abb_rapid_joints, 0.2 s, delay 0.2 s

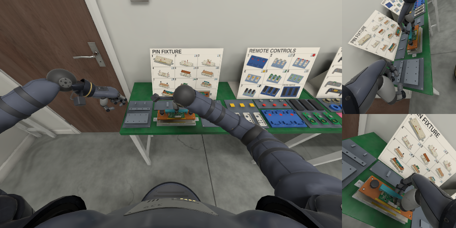R joints 52 18 -58 113 23 -104 63, 512 -28 890, 0 0 -100, 100 1 0, 11, tips 16 33 124, 24 58 125, 6 59 125, -10 43 56, -22 42 51. L joints 62 70 -61 111 94 -60 -19, 493 262 925, 0 0 -100, -58 81 -1, 11, tips 18 -28 106, 17 -66 108, 7 -43 74, -10 -40 66, -21 -39 59. Torso joints 643. Base. Head 0 52. Camera 125 0 1347, 62 0 -79, 0 -100 0
T_ROB_R: MoveAbsJ [51.6,18.5,-58.5,113.0,22.6,-103.6,62.9], vmax, fine, tool0;
T_ROB_R: g_MoveTo 10.6;
T_ROB_R: Set_thumb [15.8,33.0,123.7];
T_ROB_R: Set_index [24.2,58.5,125.1];
T_ROB_R: Set_middle [6.5,58.7,124.7];
T_ROB_R: Set_ring [-10.2,42.8,55.6];
T_ROB_R: Set_little [-21.9,41.8,50.9];
T_ROB_L: MoveAbsJ [62.4,70.4,-61.3,110.8,94.1,-59.7,-19.3], vmax, fine, tool0;
T_ROB_L: g_MoveTo 11.4;
T_ROB_L: Set_thumb [17.5,-28.1,106.1];
T_ROB_L: Set_index [17.4,-65.9,108.3];
T_ROB_L: Set_middle [6.5,-43.2,74.1];
T_ROB_L: Set_ring [-9.6,-40.1,65.9];
T_ROB_L: Set_little [-21.2,-38.9,59.3];
Set_torso [643.0];
Set_base [0.0,0.0,0.0];
Set_head [0.0,52.0];

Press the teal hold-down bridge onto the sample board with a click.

T_ROB_R: MoveAbsJ [51.0,18.5,-58.8,112.7,21.7,-103.4,63.6], vmax, fine, tool0;
T_ROB_R: g_MoveTo 0.0;
T_ROB_R: Set_thumb [17.4,52.2,116.5];
T_ROB_R: Set_index [21.3,47.8,121.3];
T_ROB_R: Set_middle [5.8,49.2,120.7];
T_ROB_R: Set_ring [-10.3,43.1,55.3];
T_ROB_R: Set_little [-21.4,41.3,51.3];
T_ROB_L: g_MoveTo 11.6;
T_ROB_L: Set_thumb [17.4,-28.0,106.1];
T_ROB_L: Set_index [17.3,-65.9,108.2];
T_ROB_L: Set_middle [6.5,-43.3,74.3];
T_ROB_L: Set_ring [-9.7,-40.0,65.8];
T_ROB_L: Set_little [-21.1,-38.8,59.0];
Set_head [-0.1,52.0];
